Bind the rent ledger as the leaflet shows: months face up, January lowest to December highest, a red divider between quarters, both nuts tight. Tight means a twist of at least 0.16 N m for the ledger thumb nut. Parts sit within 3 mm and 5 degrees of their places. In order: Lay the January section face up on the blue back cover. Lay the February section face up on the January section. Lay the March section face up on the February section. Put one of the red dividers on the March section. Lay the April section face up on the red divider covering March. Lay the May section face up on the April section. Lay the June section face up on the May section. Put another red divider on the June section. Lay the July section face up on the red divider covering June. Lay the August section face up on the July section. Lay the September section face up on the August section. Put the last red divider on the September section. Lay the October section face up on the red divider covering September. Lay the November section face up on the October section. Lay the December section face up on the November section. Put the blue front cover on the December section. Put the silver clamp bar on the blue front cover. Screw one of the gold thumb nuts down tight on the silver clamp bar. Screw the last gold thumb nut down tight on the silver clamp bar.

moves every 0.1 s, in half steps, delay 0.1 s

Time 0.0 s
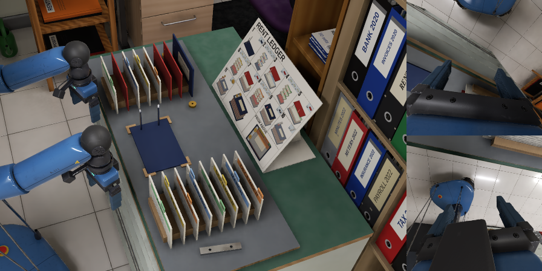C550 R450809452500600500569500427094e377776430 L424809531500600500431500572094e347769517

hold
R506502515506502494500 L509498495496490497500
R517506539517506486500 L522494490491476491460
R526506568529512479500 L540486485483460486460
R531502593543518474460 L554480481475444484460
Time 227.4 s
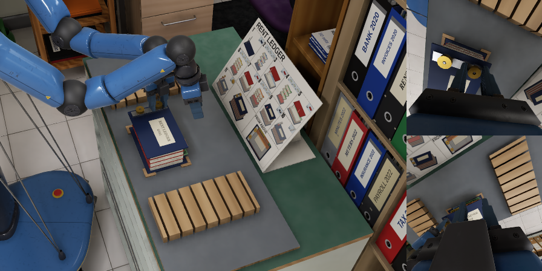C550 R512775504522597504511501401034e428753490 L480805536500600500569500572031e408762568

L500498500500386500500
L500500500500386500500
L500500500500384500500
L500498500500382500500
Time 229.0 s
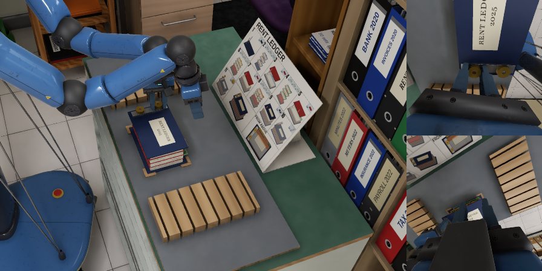C550 R512775504522597504511501401034e428753490 L480805536500600500400500496026e409762568

L497500499500616500500
L497500499500616500500
L497500499500616500500
L497500499500616500500
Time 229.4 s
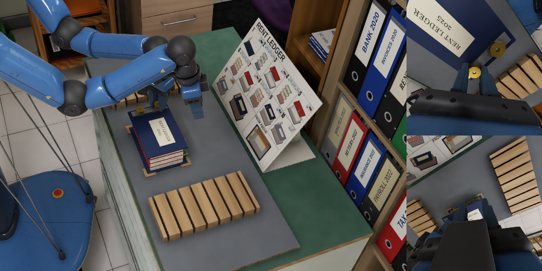C550 R512775504522597504511501401034e428753490 L480805536500600500433500574026e408762568

L497500499500616500500
L497500499500616500500
L497498499500616500500
L497498499501618502500
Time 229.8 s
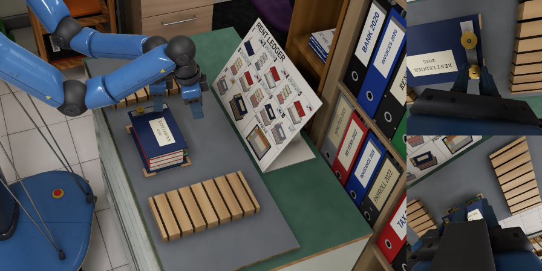C550 R512775504522597504511501401034e428753490 L480805536501600500515500599026e408762568

L497498499501616502500
L498498501500616500500
L498498501500616500500
L498498501500616500500
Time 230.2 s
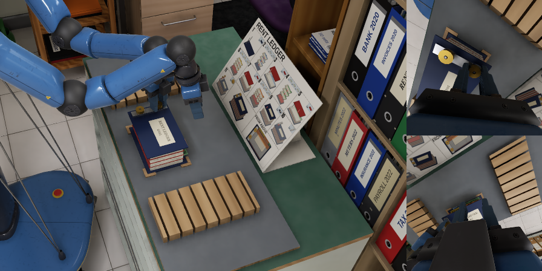C550 R512775503522597504511501401034e428753490 L480805536500600500586500551026e408762568

L498498501500616500500
L498498501500616500500
L498498501500616500500
L498498501500616500500
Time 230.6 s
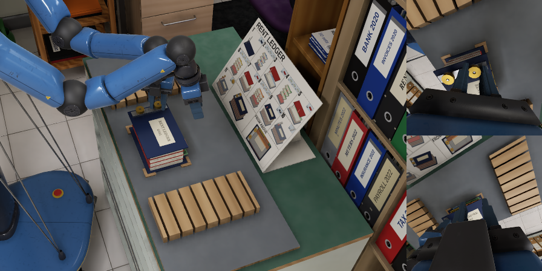C550 R512775503522597504511501401034e428753490 L480805536500600500594500467026e408762568

L498498501500618500500
L498498501500616500500
L498498501500616500500
L500498500499616498500
